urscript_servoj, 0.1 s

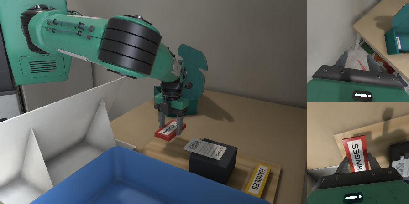R joints 95 70 -119 123 77 -69 20, 442 -350 80, 0 0 -100, 57 -82 0, 59. L joints 70 74 -82 122 57 -55 39, 568 333 165, 55 -16 -82, -30 -95 -1, 60. Torso joints 643. Base. Camera 105 -1077 511, 32 87 -38, 94 -35 0
servoj([1.6553, 1.2179, -2.0696, 2.1462, 1.3510, -1.2058, 0.3552]) # right
rq_move(118) # right
servoj([1.2224, 1.2923, -1.4280, 2.1363, 0.9997, -0.9584, 0.6825]) # left
rq_move(115) # left
set_torso([0.643])
set_base([0.000, 0.000, 0.0000])

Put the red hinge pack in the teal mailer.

servoj([1.7332, 1.1356, -2.0243, 2.1514, 1.4536, -1.2796, 0.4402]) # right
rq_move(127) # right
servoj([1.2180, 1.2899, -1.4307, 2.1318, 0.9947, -0.9536, 0.6835]) # left
set_torso([0.645])
